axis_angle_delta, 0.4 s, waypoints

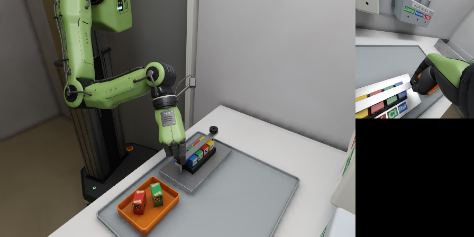R 535 -390 93, 17 8 -98, 45 -89 1, 8, tips 5 31 123, 15 63 125, 6 44 63, -10 43 56. Camera 708 -832 537, -32 76 -56, 92 39 0

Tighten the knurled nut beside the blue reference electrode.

position: -0.5 -0.1 0.0; rotation: 0.30 -0.60 -0.74 8.6; gripper: 0.0; thumb: 2.0 2.3 -0.8; index: 0.4 -2.3 -0.9; middle: 0.0 0.0 0.0; ring: 0.0 0.0 0.0
